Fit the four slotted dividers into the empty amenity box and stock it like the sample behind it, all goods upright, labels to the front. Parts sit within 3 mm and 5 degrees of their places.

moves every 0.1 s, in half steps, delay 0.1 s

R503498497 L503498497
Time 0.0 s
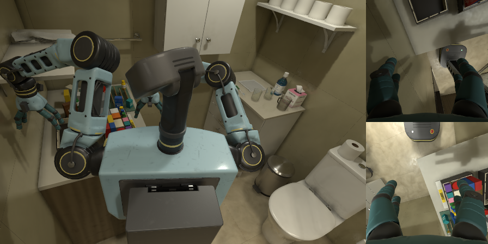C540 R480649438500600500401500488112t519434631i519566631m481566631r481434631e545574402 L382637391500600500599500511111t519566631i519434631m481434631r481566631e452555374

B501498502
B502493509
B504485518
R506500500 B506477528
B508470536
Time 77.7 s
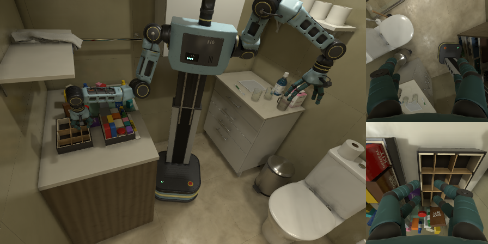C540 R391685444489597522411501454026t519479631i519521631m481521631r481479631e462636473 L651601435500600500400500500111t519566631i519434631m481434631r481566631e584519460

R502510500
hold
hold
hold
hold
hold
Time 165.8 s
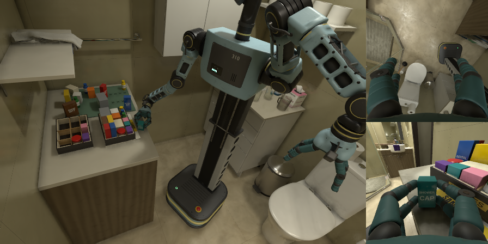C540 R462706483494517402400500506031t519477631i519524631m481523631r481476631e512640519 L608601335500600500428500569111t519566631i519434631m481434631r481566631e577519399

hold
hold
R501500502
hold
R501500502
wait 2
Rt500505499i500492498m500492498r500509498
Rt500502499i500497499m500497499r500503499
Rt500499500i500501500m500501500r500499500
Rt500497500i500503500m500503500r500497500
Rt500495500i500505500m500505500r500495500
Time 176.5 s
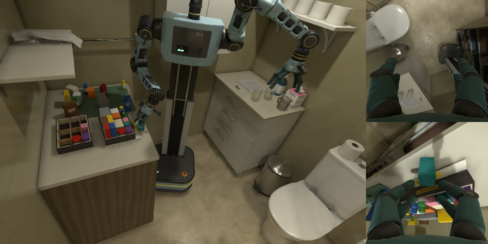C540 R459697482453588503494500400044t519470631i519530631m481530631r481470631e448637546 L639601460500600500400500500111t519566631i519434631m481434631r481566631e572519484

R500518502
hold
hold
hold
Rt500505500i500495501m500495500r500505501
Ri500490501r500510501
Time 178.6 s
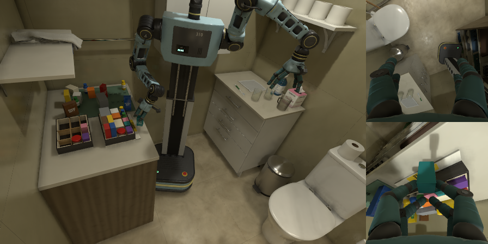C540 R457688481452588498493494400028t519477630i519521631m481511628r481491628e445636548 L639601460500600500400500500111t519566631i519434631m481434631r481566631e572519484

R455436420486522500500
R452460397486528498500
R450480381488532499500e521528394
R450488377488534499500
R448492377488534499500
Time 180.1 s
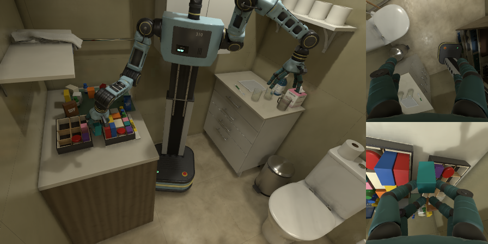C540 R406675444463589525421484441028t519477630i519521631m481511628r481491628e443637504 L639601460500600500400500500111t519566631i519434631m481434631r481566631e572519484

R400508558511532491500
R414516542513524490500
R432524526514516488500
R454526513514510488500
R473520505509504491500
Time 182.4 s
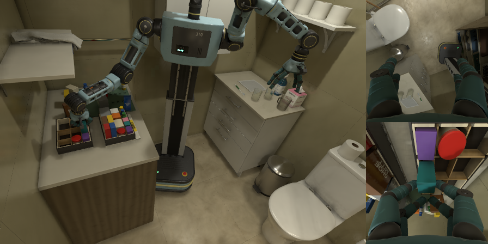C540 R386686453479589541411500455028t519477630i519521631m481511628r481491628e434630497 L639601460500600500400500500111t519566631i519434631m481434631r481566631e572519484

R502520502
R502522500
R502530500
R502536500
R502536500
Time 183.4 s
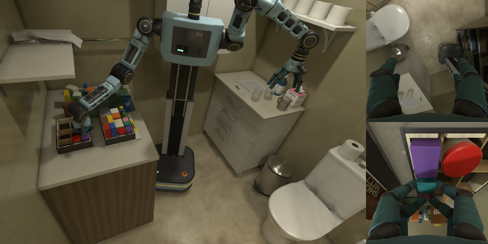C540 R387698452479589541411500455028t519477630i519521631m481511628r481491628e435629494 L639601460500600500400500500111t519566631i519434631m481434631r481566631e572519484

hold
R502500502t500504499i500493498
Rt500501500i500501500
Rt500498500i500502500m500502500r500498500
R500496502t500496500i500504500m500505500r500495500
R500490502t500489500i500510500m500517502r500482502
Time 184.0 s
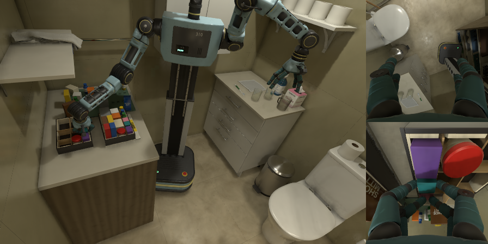C540 R387698452479589541411500455032t519475631i519524631m481513628r481490628e435629494 L639601460500600500400500500111t519566631i519434631m481434631r481566631e572519484

R500482502t500477500i500522500m500529503r500469503
R502470502t500476500i500525500m500533503r500466503
R499462506500498500500t500484500r500474501
R485472522500494500500i500510499m500515500r500484500
R466488544500490500500
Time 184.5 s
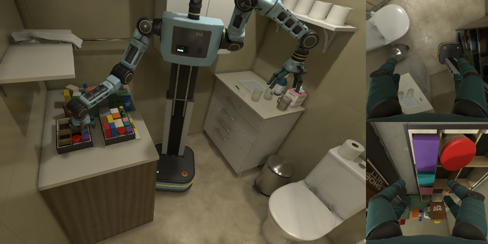C540 R386693452479589541411500454081t519450631i519548631m481545632r481455631e435630496 L639601460500600500400500500111t519566631i519434631m481434631r481566631e572519484

R445488568500486500500
R429476584500484500500
R422462593502480500500
R420458597502480500500
R420456597502478502500
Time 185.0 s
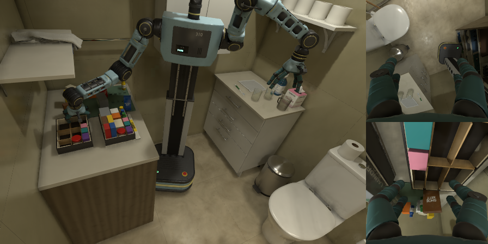C540 R371687470474589538418500443084t519450631i519550631m481550631r481450631e428632513 L638601460500600500400500500111t519566631i519434631m481434631r481566631e572519484

R420456597502480502500
R422456595502480502500
R424456594502480500500
R431464584500482500500e474476565
R441474573500484500500
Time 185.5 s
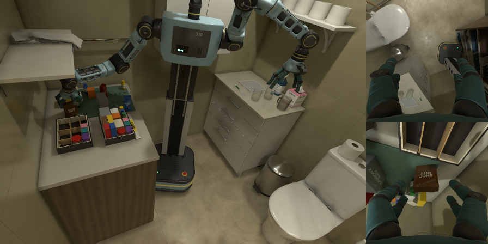C540 R354679490468589534428500431084t519450631i519550631m481550631r481450631e422629529 L639601460500600500400500500111t519566631i519434631m481434631r481566631e572519484

R457488553502490502500
R474502535502494502500
hold
hold
hold
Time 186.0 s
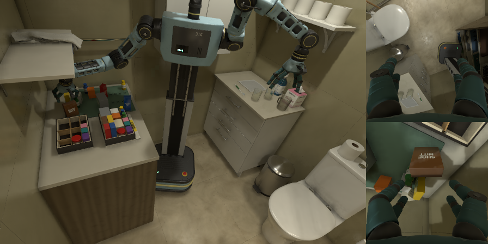C540 R348678497466588532431500427084t519450631i519550631m481550631r481450631e420627534 L638601460500600500400500500111t519566631i519434631m481434631r481566631e572519484

hold
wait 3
R504498502
hold
hold
hold
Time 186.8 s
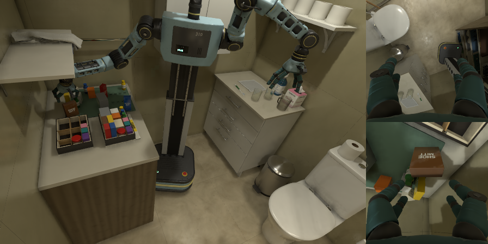C540 R348678497466588532431500427084t519450631i519550631m481550631r481450631e420627534 L638601460500600500400500500111t519566631i519434631m481434631r481566631e572519484

R502512502
R502526502
R502542502
R502546502
R504544502
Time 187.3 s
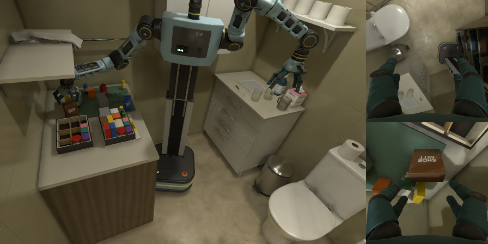C540 R348684497466588533431500427084t519450631i519550631m481550631r481450631e421627533 L638601460500600500400500500111t519566631i519434631m481434631r481566631e572519484

R504532502
R504518502
hold
hold
hold
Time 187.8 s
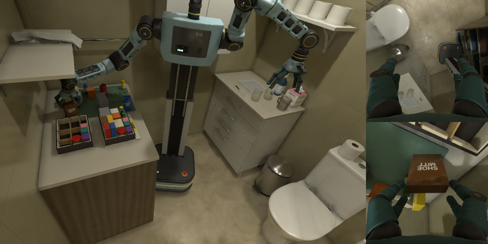C540 R348689497466588532431500427084t519450631i519550631m481550631r481450631e422628532 L639601460500600500400500500111t519566631i519434631m481434631r481566631e572519484

Rt500505500i500494500m500494500r500505500
Rm500490500
Rt500505500i500494500m500495500r500505500
Rt500505500i500494500m500495500r500505500
Rt500505500i500495500m500497500r500505500
Rt500501500i500498500m500498500r500502500
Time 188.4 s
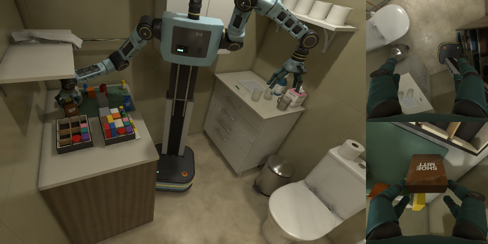C540 R348689497466588532431500427071t519456631i519543631m481542631r481456631e422628532 L638601460500600500400500500111t519566631i519434631m481434631r481566631e572519484

Rt500504500i500493500m500494500r500506500
Rt500507500i500487500m500489499r500511500
Rt500509500i500485500m500488499r500512500
Rt500511500i500484499m500488499r500512499
R502496502i500486499m500494499r500506499
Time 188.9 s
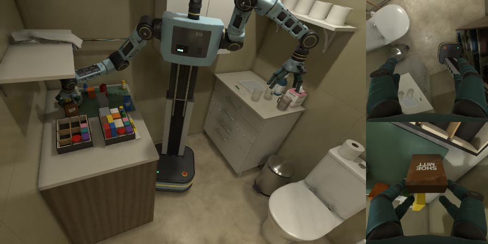C540 R348689497466588532431500427067t519458631i519541631m481530630r481469631e422628532 L638601460500600500400500500111t519566631i519434631m481434631r481566631e572519484

R502480502t500508500i500489499m500499500r500500499
R502460498500498500500t500506500i500491500m500504501r500495501
R504436484500490500500t500505500i500492500m500506501r500494501
R508422467500478500500i500493500m500506501r500494501
R514434435500458500500t500504500i500494500m500505500r500495500
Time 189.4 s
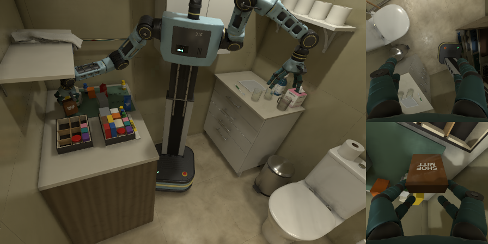C540 R348681496465588531434500425068t519458631i519542631m481531631r481467631e421627533 L638601460500600500400500500111t519566631i519434631m481434631r481566631e572519484

R518456405500440500500m500504500
R520478384500428500500t500503500i500495500m500503500r500497500
R521490376500422500500
R523496374498420500500t500504500i500493500m500500499r500501500
R523498374498420500500t500507500i500489500m500496500r500504500
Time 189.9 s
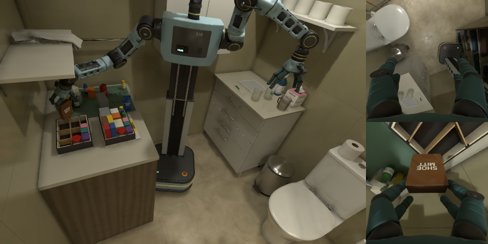C540 R352674471453588510480501402069t519458631i519543631m481536631r481462631e418625531 L639601459500600500400500500111t519566631i519434631m481434631r481566631e572519484

R521498376498422498500t500508499i500486499m500493499r500507499
R521500380498424498500i500487499
R517502391498430500500t500506500i500489500m500498500r500502500
R515506409498440500500t500505500i500491499m500502500r500498500
R512512437498458500500t500504501i500493500m500504501r500496501
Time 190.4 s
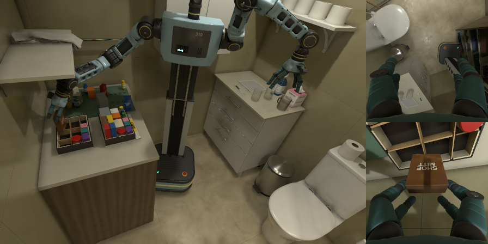C540 R356675447455588487530501405068t519458631i519542631m481530630r481468631e414622524 L638601460500600500400500500111t519566631i519434631m481434631r481566631e572519484

R509516461498474500500m500505500r500495500
Rt500504500i500494500
R503504494498494500500i500495500m500503500r500497500
R502500500i500493500m500501500r500499500
Rt500506500i500490500m500497500r500503500
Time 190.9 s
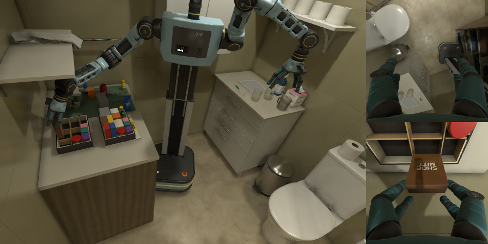C540 R357677440458588479544500410069t519458631i519543631m481535631r481463631e413621520 L638601460500600500400500500111t519566631i519434631m481434631r481566631e572519484

Rm500497500r500503500
Ri500491500m500498500r500502500
Rt500505500i500492500m500501500r500499500
Rt500504500i500493500
Ri500494500m500502500r500497500
Rt500503500m500502500
Ri500495500m500502500
hold
Rt500505500i500491499m500499500r500502500
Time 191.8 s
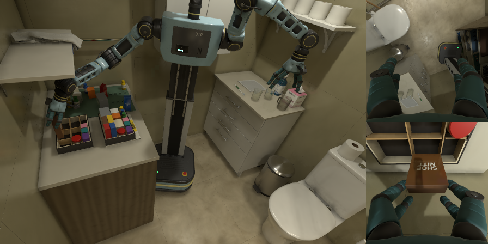C540 R357677439458588479545500411069t519458631i519542631m481536631r481462631e413621520 L638601460500600500400500500111t519566631i519434631m481434631r481566631e572519484

Rt500507500i500488499m500495500r500505500
R503498504t500508500r500506500
R505500507498500502500t500507500i500490500m500497500r500503500
R505506507t500506500i500492500m500501500r500499500
R503512504t500505500i500493500m500503500r500497500
R502518504498500500500t500504500i500494500r500496500
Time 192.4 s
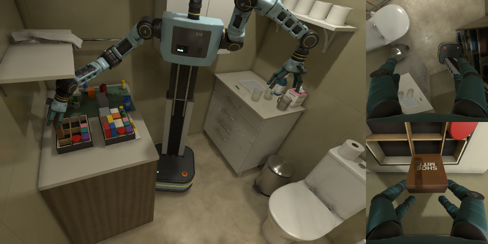C540 R357678440457588478545500411068t519458631i519542631m481532631r481466631e414622521 L638601460500600500400500500111t519566631i519434631m481434631r481566631e572519484

R502522502m500503500
R500532502t500503500i500494500m500503500r500497500
R500538500i500495500
R500538500r500498500
R502532500t500505500i500492500m500498500r500502500
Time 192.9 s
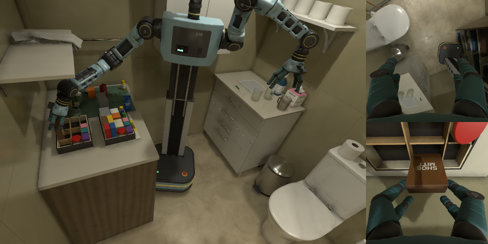C540 R357685440458588478545499411069t519458631i519543631m481536631r481462631e415623520 L638601460500600500400500500111t519566631i519434631m481434631r481566631e572519484

R502520502t500507500i500488500m500495500r500505500
Rt500508500i500487499m500494500r500506500
Ri500488500
R502498502t500506500i500491500m500499500r500501500
Rt500505500i500492500m500503500r500498500
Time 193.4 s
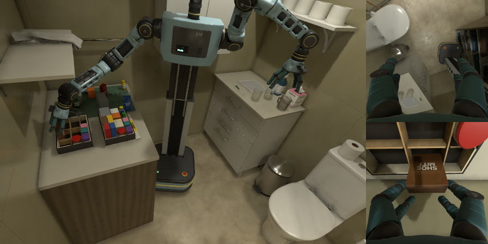C540 R357688440458588478545499411068t519458631i519542631m481531631r481467631e416624518 L638601460500600500400500500111t519566631i519434631m481434631r481566631e572519484

Rt500503500i500494500m500503500
R502498502t500501500i500498500m500501500r500499500
R502500502t500499500i500501500
R502498502t500497500i500503500m500501500r500498500
R502496502t500495500i500505500m500504500r500496500
R502490502t500489500i500511500m500517500r500484500
R502482502t500493500i500508500
R502470502t500498500i500503500
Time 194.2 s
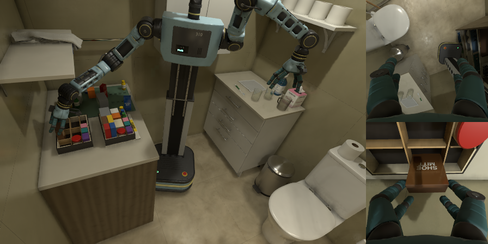C540 R357688440458588478545499411079t519452631i519548631m481537631r481461631e416624518 L639601460500600500400500500111t519566631i519434631m481434631r481566631e572519484

R501458506500502500500i500499500m500506500
R497450524500514498500
R494452550503530494500
R490466581503552490500
R487484607504568486500
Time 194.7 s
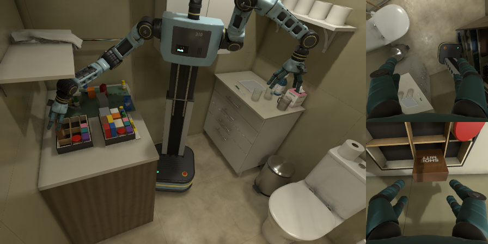C540 R356679445457589483535499406085t519450631i519551631m481550631r481450631e414622523 L639601460500600500400500500111t519566631i519434631m481434631r481566631e572519484

R483498625504578484500
R482504633502582482500
R482506635500584484500
R482506635498584484500
R482506635496584483500
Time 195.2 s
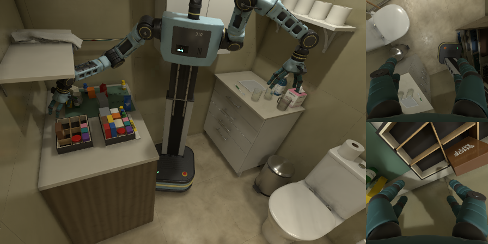C540 R352679469464593504485498401085t519450631i519551631m481550631r481450631e416624529 L638601460500600500400500500111t519566631i519434631m481434631r481566631e572519484

R482506635496584483500
R482506635494586485500
R482508635492584487500
R482508633489584489500
R484508633487582490500
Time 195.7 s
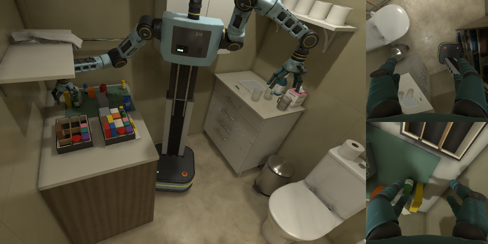C540 R348680500484597516425499433085t519450631i519551631m481550631r481450631e419625536 L638601460500600500400500500111t519566631i519434631m481434631r481566631e572519484

R484506631487580492500
R484506629487578494500
R485506627487578494500
R485508625486576496500
R485508623486574498500
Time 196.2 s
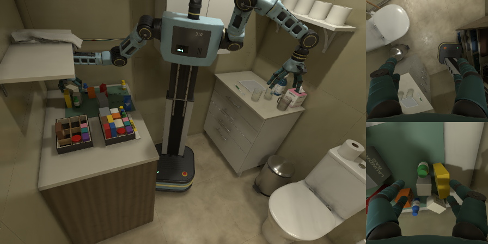C540 R344682527498599510401500486085t519450631i519551631m481550631r481450631e419623540 L638601460500600500400500500111t519566631i519434631m481434631r481566631e572519483

R488512619488572503500
R489520605490564503500
R492530586492552503500
R495536556496534503500
R498534530498518502500
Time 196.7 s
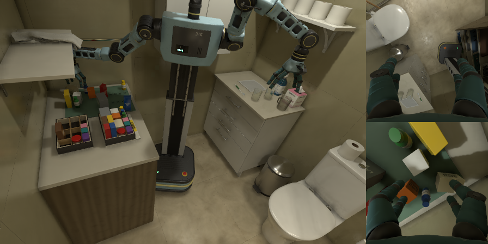C540 R341686549501600500406501533085t519450631i519551631m481550631r481450631e415619544 L638601460500600500400500500111t519566631i519434631m481434631r481566631e572519483

R503524512500508502500
hold
hold
hold
hold
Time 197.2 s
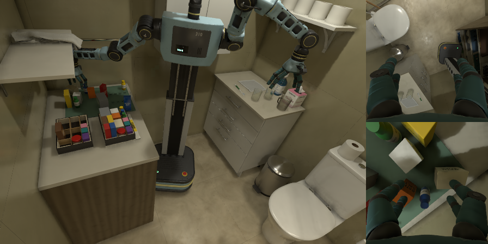C540 R341690552500600500408500538085t519450631i519551631m481550631r481450631e415619544 L638601460500600500400500500111t519566631i519434631m481434631r481566631e572519483

hold
R500498500 L502504502
Re500510502 L502508502e500508500
Re503518504 L504516502e500516500
Re505526507 L504520502e500522502
Re505528507 L504524502e500526500
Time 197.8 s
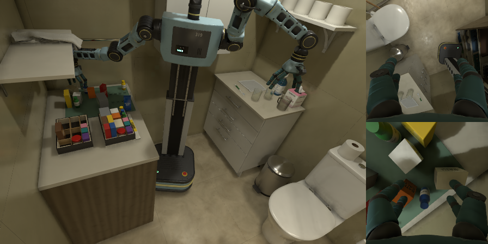C540 R340690552500600500408500538085t519450631i519551631m481550631r481450631e415620544 L638602460500600500400500500111t519566631i519434631m481434631r481566631e572520483

Re505532507 L502528502e498530500
Re505536507 L502534502e498534500
R502498502e503540508 L502538500e500538500
Re503542508 L504542500e500542500
Re503544508 L504546500e500546500
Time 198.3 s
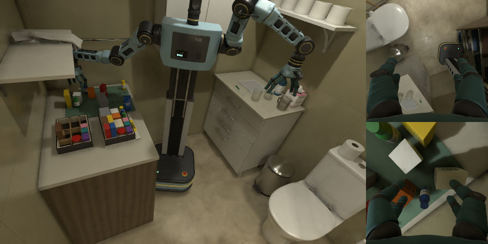C540 R340690552500600500408500538085t519450631i519551631m481550631r481450631e416629546 L638610460500600500400500500111t519566631i519434631m481434631r481566631e572529484

Re501546508 L504550502e500548500
Re499546508 L502552502e500550500
Re497544508 L502554502e500552500
Re497544508 L502554502e500552500
Re495544507 L504556502e500552498
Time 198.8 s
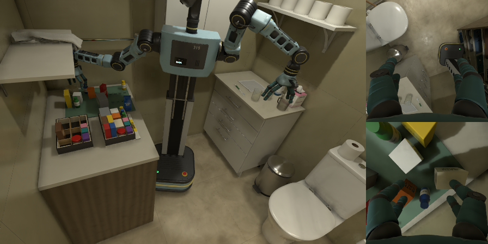C540 R340690552500600500408500538085t519450631i519551631m481550631r481450631e417637547 L638620460500600500400500500111t519566631i519434631m481434631r481566631e572537483

Re495542505 L504556500e500552498
Re493540505 L504556500e500552498
Re493540505 L502556500e500552498
Re491540505 L502554502e500552500
Re491540505 L502552502e500552502
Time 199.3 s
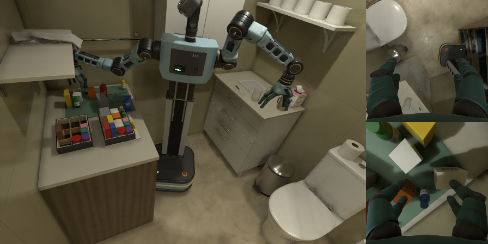C540 R340690552500600500408500538085t519450631i519551631m481550631r481450631e416646549 L639632460500600500400500500111t519566631i519434631m481434631r481566631e572549483

Re491540505 L502550502e500552502
Re489538505 L502548502e498552502
Re490536503 L502544500e498550502
Re490534503 L504540500e498548504
Re490530503 L504536500e498542502
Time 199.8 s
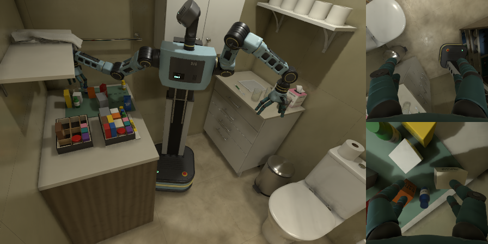C540 R340690552500600500408500538085t519450631i519551631m481550631r481450631e414656550 L638643460500600500400500500111t519566631i519434631m481434631r481566631e572562483

Re492524501 L504534502e500536502
Re492518501 L502528502e500528500
Re494514501 L502524502e500522500
L502518502e500518500
R502502500 L502514502e500512500
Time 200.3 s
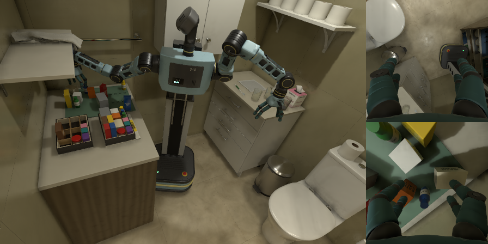C540 R340690552500600500408500538085t519450631i519551631m481550631r481450631e412660550 L639649460500600500400500500111t519566631i519434631m481434631r481566631e572567484

hold
R502500502
hold
hold
hold
R486496502
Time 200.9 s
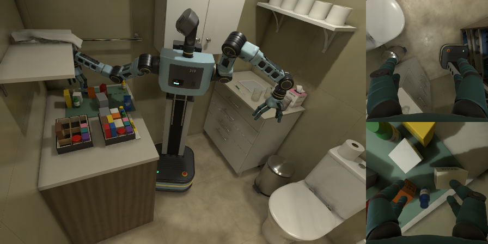C540 R340690552500600500408500538085t519450631i519551631m481550631r481450631e412661550 L638651460500600500400500500111t519566631i519434631m481434631r481566631e572569484

R465492506502500502500
R440490511
R428492515
R438500517
R456508513500500500500
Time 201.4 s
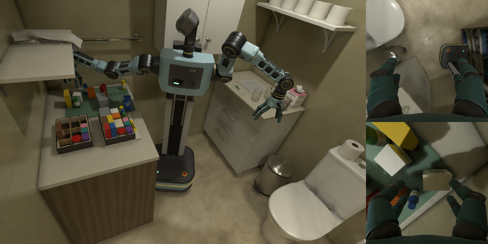C540 R330689554500600500408500538085t519450631i519551631m481550631r481450631e406652548 L638651460500600500400500500111t519566631i519434631m481434631r481566631e572569484

R479508508
R493504505
hold
R502500502
hold
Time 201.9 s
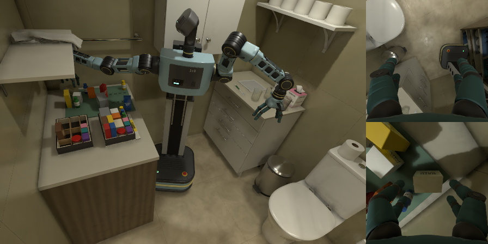C540 R326690555500600500408500538085t519450631i519551631m481550631r481450631e401644545 L638651460500600500400500500111t519566631i519434631m481434631r481566631e572569484

hold
R500510502
R500522504498498500500
R500534504
R500540504
R500536502
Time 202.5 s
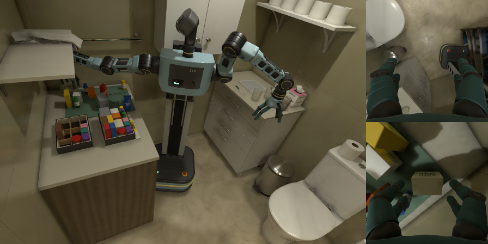C540 R325694555500600500407500537085t519450631i519551631m481550631r481450631e401644544 L638651460500600500400500500111t519566631i519434631m481434631r481566631e572569484

R502528500
R502514500
hold
hold
hold
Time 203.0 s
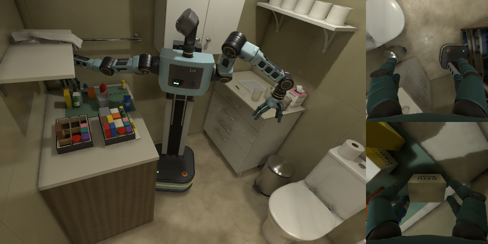C540 R325699555500600500407500537085t519450631i519551631m481550631r481450631e401644543 L638651460500600500400500500111t519566631i519434631m481434631r481566631e572569484

Rt500505500i500496500m500495500r500505500
hold
Rt500505500i500496500m500495500r500505500
Rt500505500i500496500m500495500r500505500
Rt500505500i500496500m500495500r500505500
Rt500505500i500496500m500495500r500505500
Rt500499500i500496500m500499500r500501500
